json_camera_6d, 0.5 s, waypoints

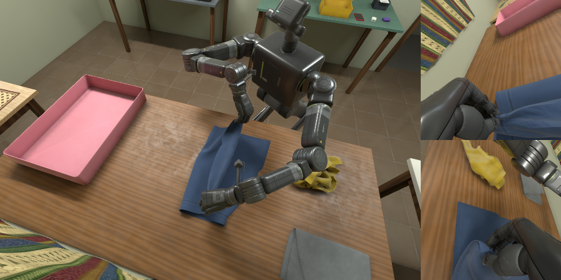R 143 -105 951, -19 49 85, 63 73 -28, 0, tips 16 42 125, 23 58 126, 4 56 126, -13 52 122, -28 52 109. L -11 241 784, -20 51 84, 97 2 22, 0, tips 15 -37 124, 21 -50 126, 4 -47 124, -12 -47 122, -28 -49 109. Base. Camera 870, 2 -57 -82
{"right": {"position": [0.143, -0.105, 0.951], "rotation": [0.758, -0.480, 0.442, 0.626, 0.727, -0.283], "gripper": 0.000, "thumb": [0.016, 0.042, 0.125], "index": [0.023, 0.058, 0.126], "middle": [0.004, 0.056, 0.126], "ring": [-0.013, 0.052, 0.122], "little": [-0.028, 0.052, 0.109]}, "left": {"position": [-0.011, 0.241, 0.784], "rotation": [-0.096, -0.862, 0.497, 0.974, 0.021, 0.225], "gripper": 0.000, "thumb": [0.015, -0.037, 0.124], "index": [0.021, -0.050, 0.126], "middle": [0.004, -0.047, 0.124], "ring": [-0.012, -0.047, 0.122], "little": [-0.028, -0.049, 0.109]}, "base": [0.000, 0.000, 0.000]}

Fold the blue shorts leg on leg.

{"right": {"position": [0.157, -0.096, 0.952], "rotation": [0.548, -0.641, 0.537, 0.785, 0.616, -0.066], "gripper": 0.000, "thumb": [0.022, 0.085, 0.096], "index": [0.019, 0.033, 0.114], "middle": [0.005, 0.042, 0.119], "ring": [-0.013, 0.051, 0.122], "little": [-0.028, 0.052, 0.109]}, "left": {"position": [-0.006, 0.245, 0.783], "rotation": [0.092, -0.862, 0.498, 0.944, 0.235, 0.233], "gripper": 0.000, "thumb": [0.022, -0.080, 0.099], "index": [0.018, -0.023, 0.111], "middle": [0.005, -0.037, 0.119], "ring": [-0.012, -0.048, 0.122], "little": [-0.028, -0.049, 0.109]}, "base": [0.000, 0.000, 0.000]}
